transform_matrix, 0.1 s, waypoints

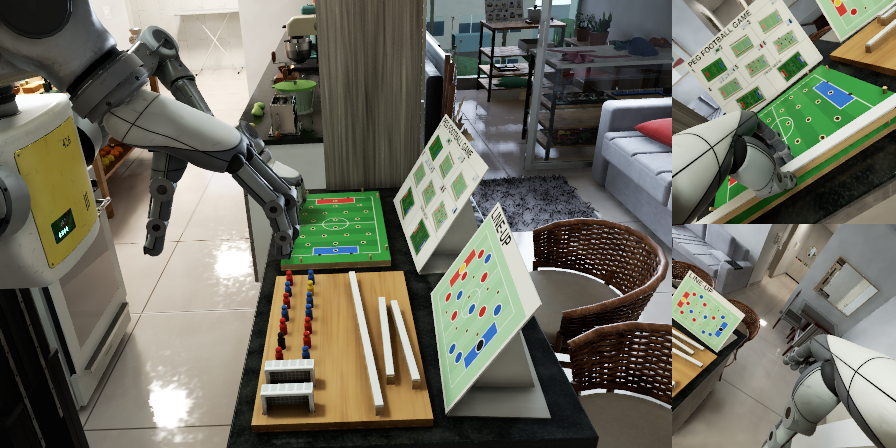R 519 -473 484, 0 0 -100, 100 0 0, 104, tips 9 -10 133, 25 112 135, 7 113 135, -11 113 131. L 477 461 66, 0 0 -100, -100 -1 0, 9, tips 16 -36 135, 26 -61 135, 8 -61 135, -11 -43 72. Base. Camera 642 -943 730, -2 89 -45, 100 0 -5
right matrix: 0.000 1.000 -0.002 0.519 1.000 0.000 0.000 -0.473 0.000 -0.002 -1.000 0.484; gripper: 0.104; thumb: 0.009 -0.010 0.133; index: 0.025 0.112 0.135; middle: 0.007 0.113 0.135; ring: -0.011 0.113 0.131
left matrix: 0.009 -1.000 -0.003 0.477 -1.000 -0.009 0.002 0.461 -0.002 0.003 -1.000 0.066; gripper: 0.009; thumb: 0.016 -0.036 0.135; index: 0.026 -0.061 0.135; middle: 0.008 -0.061 0.135; ring: -0.011 -0.043 0.072
base: 0.000 0.000 0.000

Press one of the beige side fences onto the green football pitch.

right matrix: 0.000 1.000 -0.001 0.519 1.000 0.000 0.001 -0.473 0.001 -0.001 -1.000 0.483
left matrix: 0.036 -0.999 -0.005 0.475 -0.999 -0.036 0.002 0.459 -0.002 0.004 -1.000 0.063; gripper: 0.000; thumb: 0.019 -0.053 0.130; index: 0.024 -0.054 0.132; middle: 0.007 -0.054 0.131; ring: -0.010 -0.043 0.072
base: 0.000 -0.001 0.000
